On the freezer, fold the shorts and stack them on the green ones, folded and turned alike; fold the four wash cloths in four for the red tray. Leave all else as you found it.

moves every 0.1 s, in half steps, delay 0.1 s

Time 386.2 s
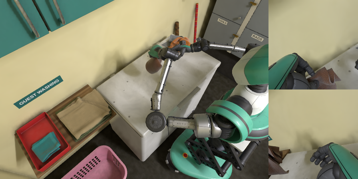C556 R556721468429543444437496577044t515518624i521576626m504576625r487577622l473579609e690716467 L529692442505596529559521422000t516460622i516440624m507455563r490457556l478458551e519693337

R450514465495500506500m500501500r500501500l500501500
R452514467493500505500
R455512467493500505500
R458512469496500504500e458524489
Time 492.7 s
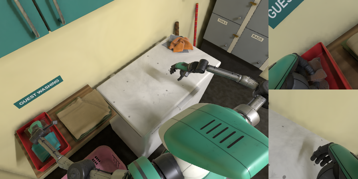C556 R561729435480598503442486580050t515514625i521579625m504579625r487580622l472582609e657685368 L344760357486598514569520431000t516463621i517441622m506457570r490460563l479461556e434709284

L506506494t501484494i502519493m500500497r500500497l500500498
L505506496500502500500t500487496i500517494m500500498l500500498
L502500497t499492498i499511497m500500501r500499500l501500500
L498494496500500500500t500502501i500501500m500501503r500500502l500500503
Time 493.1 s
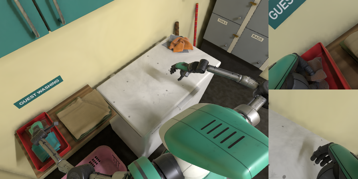C556 R562729435480598503442486580050t515514625i521579625m504579625r487580622l472582609e657685368 L345760356485598515568521430000t515464622i516441624m506457568r490460560l479461554e434709281

L498484496t500512503i499490502m500502504r500499505
L498472496t499509502i498493501m500501504l500501503
L497466498t500512501i499488501l500500502
L498464499t500503500i499497500r500500502l500500502
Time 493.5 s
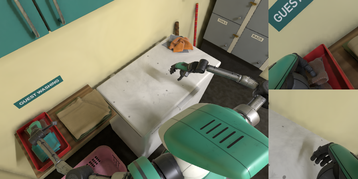C556 R561729435481598503442486580050t515514625i521579625m504579625r487580622l472582609e657685368 L345755356486598515569521430015t515475624i515432625m506458573r490459565l479461558e433708279

L498466496t500505500i500495500m500499501
L500468493t500502500i500499500e494484483
L503470488503502499500t500504500i500496500m500499501
L504470481504502500500t500502500i500498500
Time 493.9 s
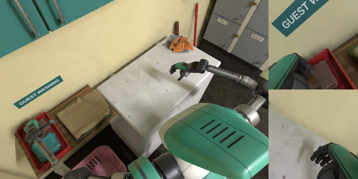C556 R561729435480598503442486580050t515514625i521579625m504579625r487580622l472582609e657685368 L345748354486598515568521430022t515479624i515427625m507457574r490459566l479461559e432705276

L506470478504502500500t500504500i500497500
L508468475506502501500i500498500
L510468471507504500500t500504500i500497500
L510470467507504500500t500502500
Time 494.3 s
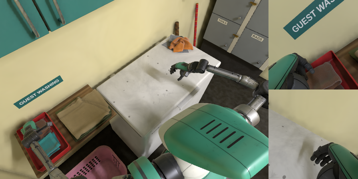C556 R561729435480598503442486580050t515514625i521579625m504579625r487580622l472582609e657685368 L346741349485597520567525430027t515483624i515424625m507457574r490459566l479461559e431704266

L513468463509504501500t500503500i500497500
L512470465508504502500
L506480478i500498500
L502492492
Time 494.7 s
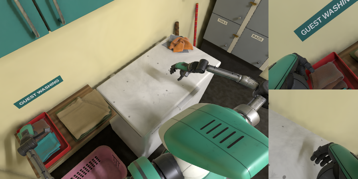C556 R561729434480598503442486580050t515514625i521579625m504579625r487580622l472582609e657685368 L348735342484596525565529430031t514485624i515421625m507457574r490459566l479461559e432701256

hold
hold
L541482501499506495500
L584464503498512492500
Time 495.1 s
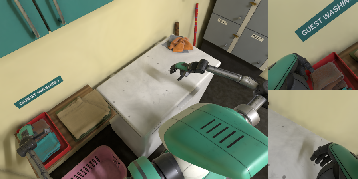C556 R561729435481598503442486580050t515514625i521579625m504579625r487580622l472582609e657685368 L351734343486596525564528429032t514486624i515421625m506457574r490459566l479461559e432700253

L601456502496512491500
L601460506497512489500
L596466515497512489500
L593474523496512491500
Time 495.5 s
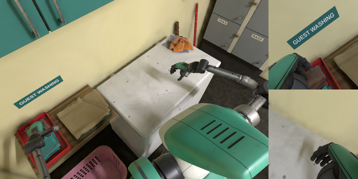C556 R561729435480598503442486580050t515514625i521579625m504579625r487580622l472582609e657685368 L373726345494597524559523423032t514486624i515421625m507457574r490459566l479461559e434691243

L589482530498512492500
L586484535500512493500
L585486537498510492500
L585488537498510492500
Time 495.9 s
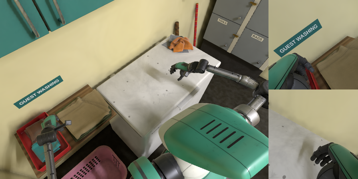C556 R561729435481598503442486580050t515514625i521579625m504579625r487580622l472582609e657685368 L392722351501598522554518418032t514486624i515421625m507457574r490459566l479461559e434690242

L587490538500510493500
L584490538500510493500
L584490538499510495500e494514522
L583490540500510496500
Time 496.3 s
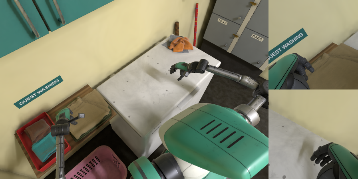C556 R561729435481598503442486580050t515514625i521579625m504579625r487580622l472582609e657685368 L410721360507598521549515414032t514486624i515421625m507457574r490459566l479461559e433693246

L583492540500508496500
L585496541500508493500
L585494541500508496500
L583494540500508496500
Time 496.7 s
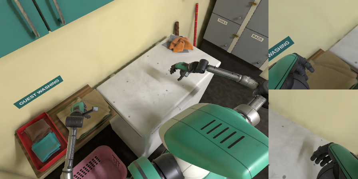C556 R561729435481598503442486580050t515514625i521579625m504579625r487580622l472582609e657685368 L428719369511597521544514411032t514486624i515421625m506457574r490459566l479461559e432699255

L583496540500508496500
L579498540502506497500
L550498525
hold
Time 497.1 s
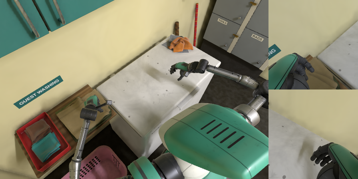C556 R561729435481598503442486580050t515514625i521579625m504579625r487580622l472582609e657685368 L444719376514597521541514410032t514486624i515421625m506457574r490459566l479461559e432704265

hold
hold
hold
hold
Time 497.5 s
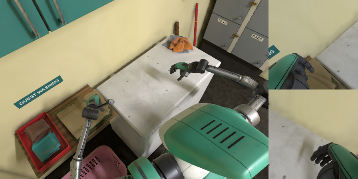C556 R561729435480598503442486580050t515514625i521579625m504579625r487580622l472582609e657685368 L444719376514597521541514410032t514486624i515421625m506457574r490459566l479461559e432704265

Lt500503501i501496501m499500505r500501501
Lt500511501i502487501m499497520r500504511l501502505
Lt501520500i504479500m498476542r498489540l501500526
Lt501522498i505480498m498445544r496454553l497476546
Lt501516498i504487498m499447529r497435540l492441538
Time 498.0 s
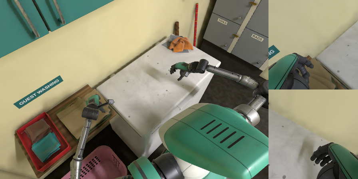C556 R561729435480598503442486580050t515514625i521579625m504579625r487580622l472582609e657685368 L444719376514597521541514410072t515504625i519400626m504434617r488449607l479460588e432704265

Lt500508498m500461508r499446515l492438516
Lm500483499r501476500l496462498
Lm500492499r501490498l500487495
Lm500497500r500496499l500494497
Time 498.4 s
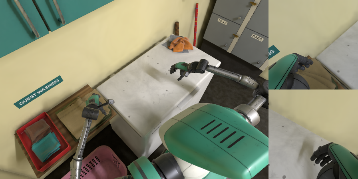C556 R561729435480598503442486580050t515514625i521579625m504579625r487580622l472582609e657685368 L444719376514597521541514410096t515512623i521396625m504394625r488396622l472400605e432704265

B500497501
B501492502
B501486503
B501480503
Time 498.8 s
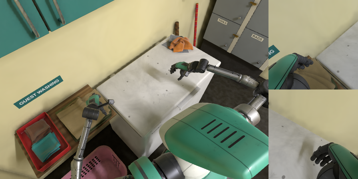C556 R563729436481598503441486580050t515514625i521579625m504579625r487580622l472582609e659685371 L445719377514597521541514410096t515512623i521396625m504393625r487394622l471395602e434704266

B502474505
B503468506
B503464507
B503459508
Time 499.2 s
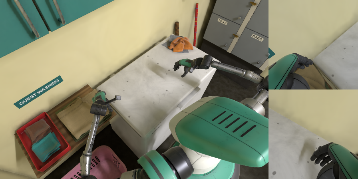C556 R571729444481598502440486579050t515514625i521579625m504579625r487580622l472582609e668685380 L455719383514597521543514411096t515512623i521396625m504393625r487394622l471395602e445704271

B503455509
B504450510
B504447510
B504443511
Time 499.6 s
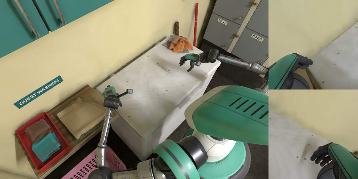C556 R584729457480598502438486577050t515514625i521579625m504579625r487580622l472582609e683685395 L469719392513597522545514412096t515512623i521396625m504393625r487394622l471395602e463704280

B505441511
B505438512
L502500501 B505437512
B505435513
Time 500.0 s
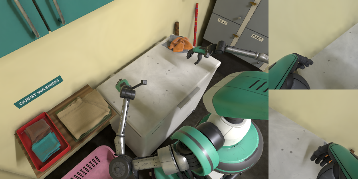C556 R599729473480598501435486575050t515514625i521579625m504579625r487580622l472582609e700685415 L487719405512597522548514414096t515512623i521396625m504394625r487394622l471395602e485704293

B506435513
B505434513
B505435512
B505436512
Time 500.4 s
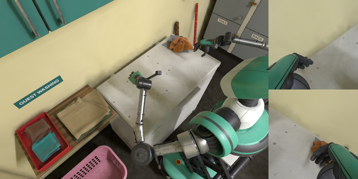C556 R616729491480598500432486572050t515514625i521579625m504579625r487580622l472582609e718685437 L506719419511597523552514415096t515512623i521396625m504394625r487394622l471395602e508704306

B505438512
B505439512
B505442511
B505445511
